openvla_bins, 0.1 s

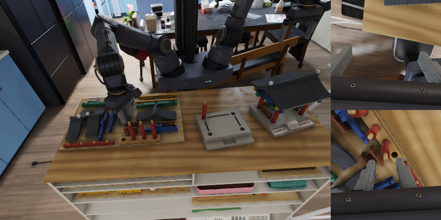R -149 25 716, 8 73 68, -47 63 -62, 34. L 563 -316 811, 8 73 68, -99 15 -5, 110. Base. Camera 650, -8 -73 -68

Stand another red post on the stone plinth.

128 129 129 128 128 128 78 128 128 128 128 128 128 255 128 128 128
